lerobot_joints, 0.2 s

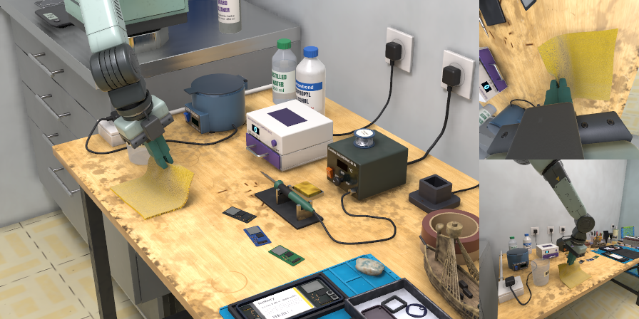R joints 29 82 14 61 5 46 -34, 551 -176 73, 0 34 -94, 7 -94 -34, 4. Camera 1818 -719 794, -77 43 -47, 51 86 -4
{"j1.pos": 29.0, "j2.pos": 82.5, "j3.pos": 14.1, "j4.pos": 60.8, "j5.pos": 5.4, "j6.pos": 46.3, "j7.pos": -33.9, "grip.pos": 4}

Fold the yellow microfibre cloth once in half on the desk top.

{"j1.pos": 32.7, "j2.pos": 86.4, "j3.pos": 16.0, "j4.pos": 52.5, "j5.pos": 6.0, "j6.pos": 53.8, "j7.pos": -37.8, "grip.pos": 4}
